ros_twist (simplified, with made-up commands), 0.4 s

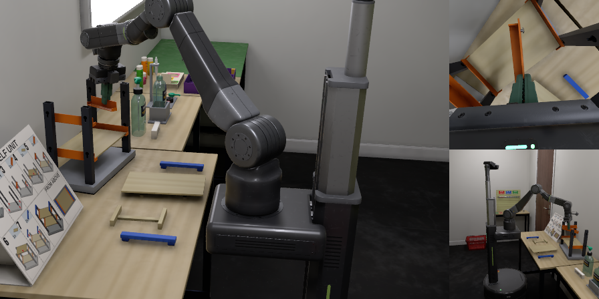R 575 -458 1043, 12 -8 -99, -69 -72 -2, 1. Base. Camera 36 1462 1669, 7 -92 -37, -100 -8 3

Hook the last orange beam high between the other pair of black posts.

twist: {linear: {x: 0.050, y: -0.168, z: -0.003}, angular: {x: -0.15, y: -0.19, z: 1.18}}
gripper: {position: 0.000}
cmd_vel: {linear: {x: 0.000, y: 0.000}, angular: {z: 0.000}}
